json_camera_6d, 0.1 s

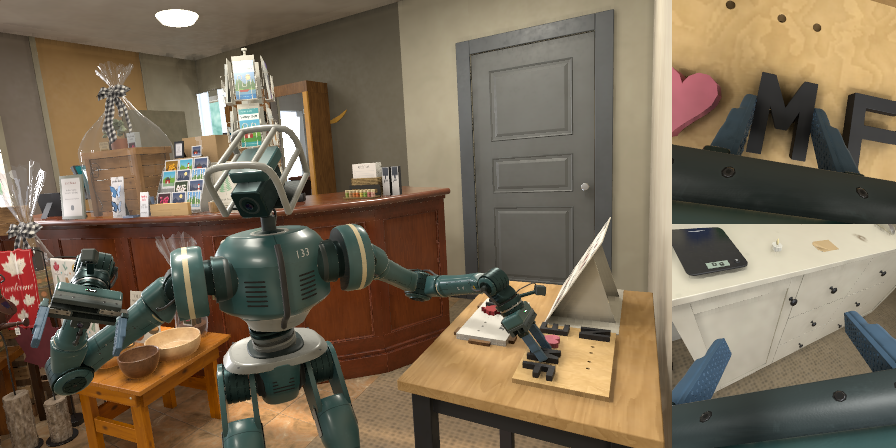R -431 199 749, 30 54 -79, -83 -26 -49, 110. L 527 323 1137, 54 82 -19, -56 18 -81, 52. Base. Camera 570, -9 -98 -16
{"right": {"position": [-0.431, 0.199, 0.749], "rotation": [0.471, -0.800, -0.371, -0.830, -0.258, -0.494], "gripper": 0.110}, "left": {"position": [0.527, 0.323, 1.137], "rotation": [0.628, -0.548, -0.553, -0.558, 0.177, -0.810], "gripper": 0.052}, "base": [0.000, 0.000, 0.000]}

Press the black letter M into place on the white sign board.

{"right": {"position": [-0.431, 0.199, 0.749], "rotation": [0.471, -0.801, -0.371, -0.830, -0.259, -0.494], "gripper": 0.110}, "left": {"position": [0.526, 0.315, 1.135], "rotation": [0.628, -0.548, -0.553, -0.559, 0.177, -0.810], "gripper": 0.038}, "base": [0.000, 0.000, 0.000]}
